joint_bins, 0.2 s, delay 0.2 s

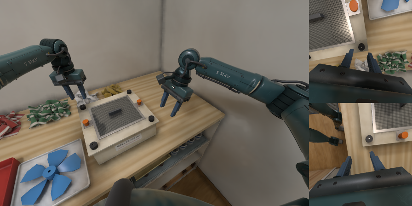R joints 75 45 -68 101 -86 91 118, 462 -155 184, -4 29 -96, 90 43 9, 54. L joints 95 21 -95 45 -85 91 -162, 629 224 190, 0 1 -100, 9 100 1, 42. Torso joints 414. Base. Camera 112 -19 531, 74 -17 -65, -22 -98 0

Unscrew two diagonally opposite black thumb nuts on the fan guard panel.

138 105 119 116 119 142 180 97 128 128 128 128 128 128 128 97 128 128 128 128
